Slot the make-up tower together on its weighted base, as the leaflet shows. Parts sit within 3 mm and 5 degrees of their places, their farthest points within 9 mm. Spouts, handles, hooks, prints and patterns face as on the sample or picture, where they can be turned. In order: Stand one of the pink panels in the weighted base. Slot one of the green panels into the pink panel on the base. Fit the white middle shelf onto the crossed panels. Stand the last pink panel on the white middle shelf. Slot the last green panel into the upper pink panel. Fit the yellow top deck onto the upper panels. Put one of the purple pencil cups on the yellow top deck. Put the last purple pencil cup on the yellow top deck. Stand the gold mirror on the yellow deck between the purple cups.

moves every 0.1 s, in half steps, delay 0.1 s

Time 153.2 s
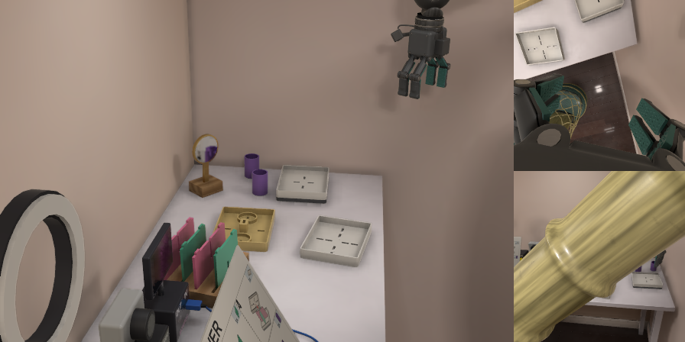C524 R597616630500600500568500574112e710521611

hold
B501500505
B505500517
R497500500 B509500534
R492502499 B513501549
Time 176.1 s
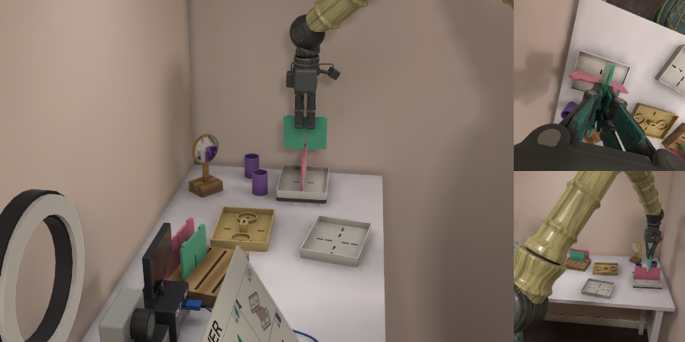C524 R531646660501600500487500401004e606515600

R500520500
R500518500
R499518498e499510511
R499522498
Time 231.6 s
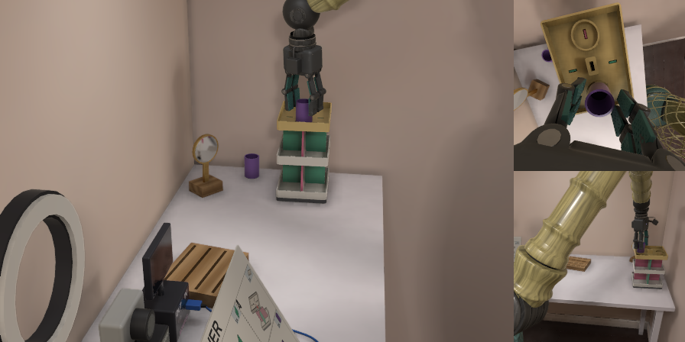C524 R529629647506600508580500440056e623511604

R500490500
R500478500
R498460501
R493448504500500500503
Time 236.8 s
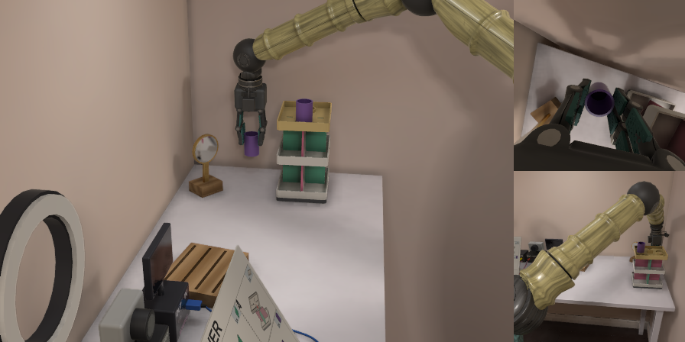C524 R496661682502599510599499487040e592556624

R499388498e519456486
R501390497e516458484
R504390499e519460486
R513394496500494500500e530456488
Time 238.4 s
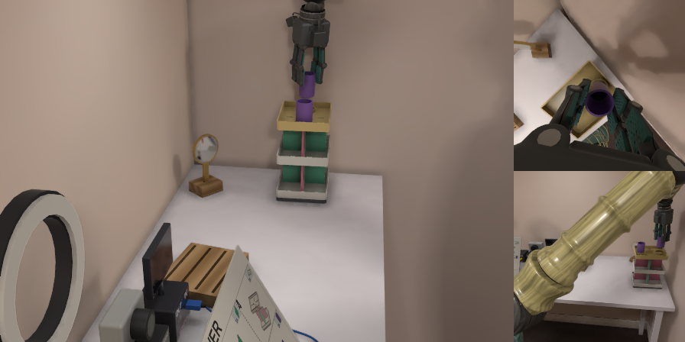C524 R532619673496599510592499539040e643526627

R499510498
R499504498
hold
hold
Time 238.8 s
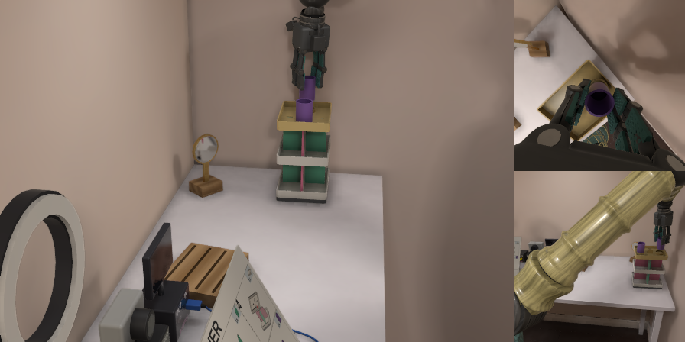C524 R533621673497599510592499539040e643526627

R499506498
R499514498
R499520498
R499520498
R499516498
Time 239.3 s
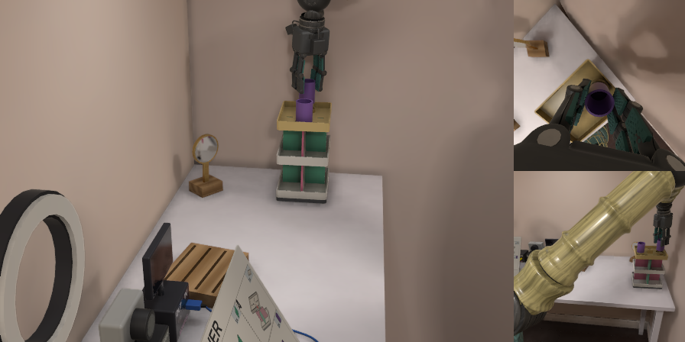C524 R532624673497599510592499539040e642527628

R499512498e502510508
R499510498e502510508
R500510500e499506504
R500510500e497504503
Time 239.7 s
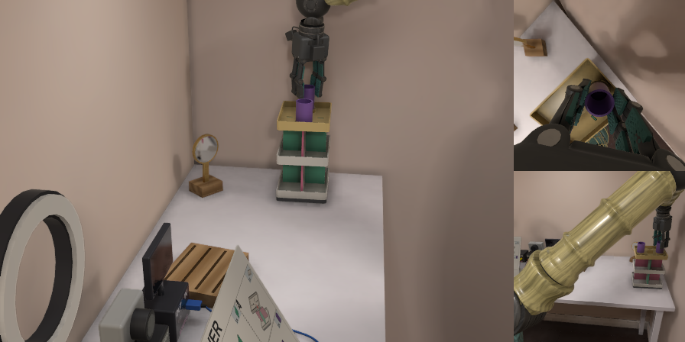C524 R532627673497599510592499539040e641529629

R499510498e497504503
Re497502503
R502504499497500499500
hold
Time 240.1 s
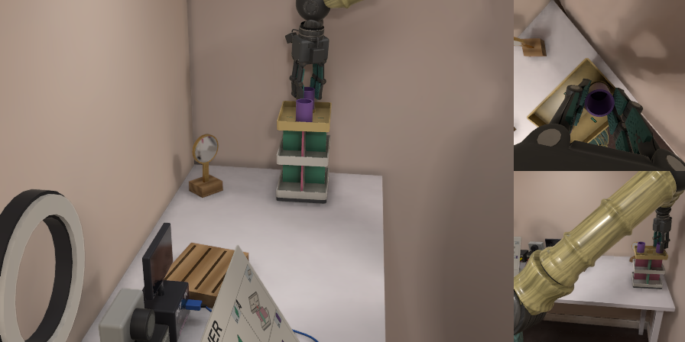C524 R532629673497599510592499539040e641529629

R500504500500500500500
hold
hold
R500500500
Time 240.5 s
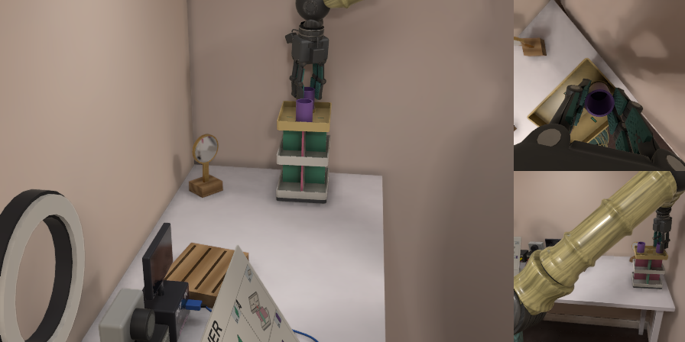C524 R532629673497600509592499539040e641529630

hold
hold
R499500498
R499500498500500500516
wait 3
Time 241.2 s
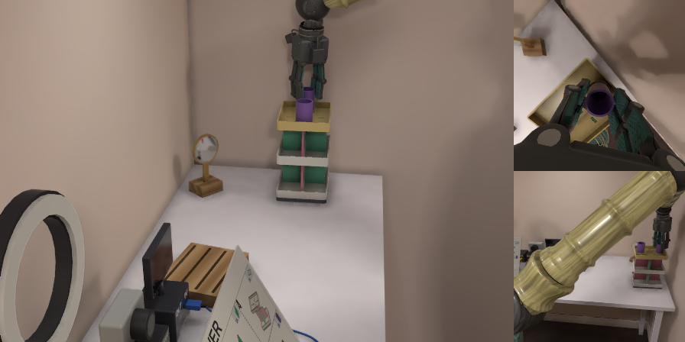C524 R532629673497600509592499539052e641529629

hold
R499490498
R502478499
R497462497
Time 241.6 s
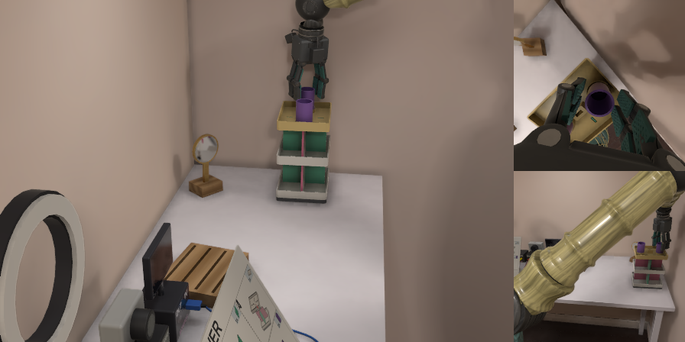C524 R532628673497600509592499539056e641529629

R490450495500498500476
R461458489498484501500e482502497
R430480485499466503500e461522508
R419502484497452505500e455536517
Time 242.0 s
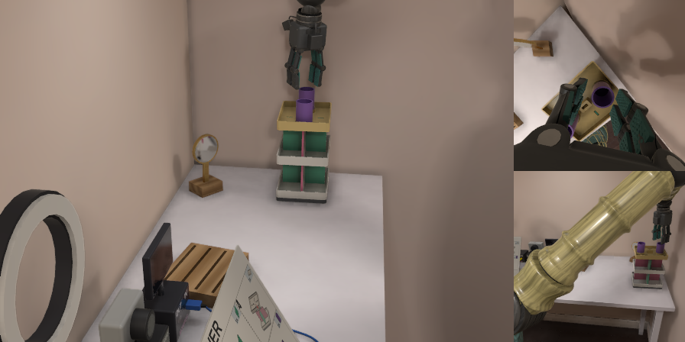C524 R529619672496600509590500543042e640527628

R424512484496442508500e463544522
R430514485497436509500e466548526
R432514484497436511500e467548523
R431518482499436511500e465550522
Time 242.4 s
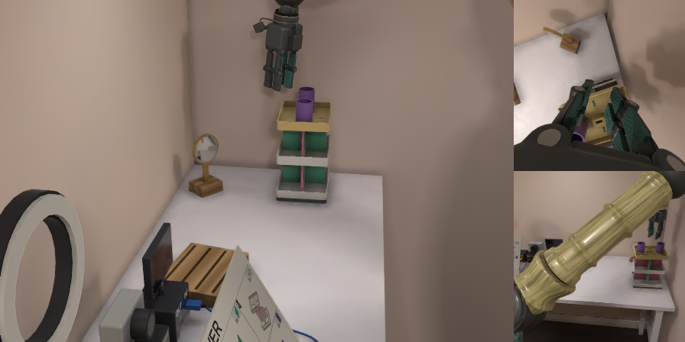C524 R512621669489599503565505576032e631536632

R431520482499434511500
R432520484500436513500
R432522484500436515500
R434522483500436515500
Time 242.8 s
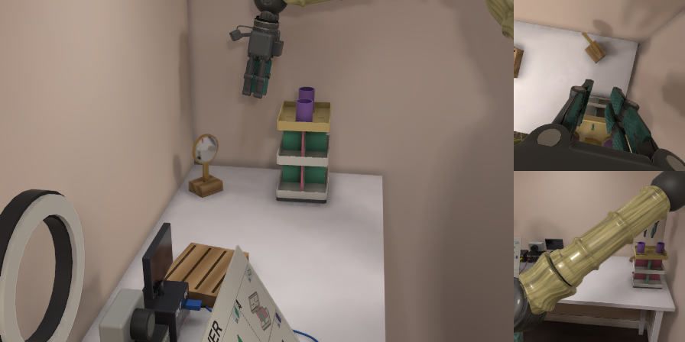C524 R497625665482598494521509597032e621547635

R434524485502436514500
R434524485503436516500
R434526483503438516500e448558500
R434530483505442515500e444560497
